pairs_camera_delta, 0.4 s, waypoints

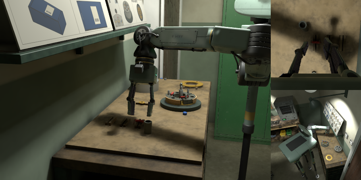R 16 67 963, -9 99 -10, -97 -6 25, 48. Camera 1244, -1 -96 -27

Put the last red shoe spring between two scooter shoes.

position x=+1 y=+21 z=+7 rotation rx=+0.5 ry=+0.5 rz=+0.2
